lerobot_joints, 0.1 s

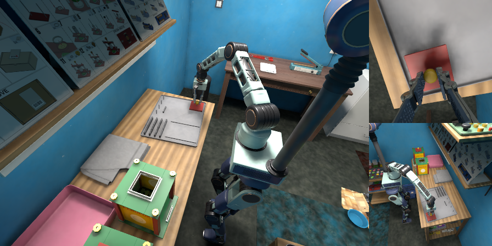R joints 60 62 10 73 -11 46 38, 388 -491 64, 1 0 -100, 100 8 1, 28. Torso joints 425. Base. Camera 210 686 928, 16 -71 -68, -96 -28 7
{"j1.pos": 60.1, "j2.pos": 61.8, "j3.pos": 10.1, "j4.pos": 72.8, "j5.pos": -11.4, "j6.pos": 46.3, "j7.pos": 38.1, "grip.pos": 20, "t1.pos": 425.2, "forward.pos": 0.0, "left.pos": 0.0, "turn_left.pos": 0.0}

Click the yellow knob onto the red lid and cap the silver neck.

{"j1.pos": 60.0, "j2.pos": 62.4, "j3.pos": 10.0, "j4.pos": 72.6, "j5.pos": -11.4, "j6.pos": 45.9, "j7.pos": 38.0, "grip.pos": 12, "t1.pos": 425.2, "forward.pos": 0.0, "left.pos": -0.1, "turn_left.pos": 0.0}
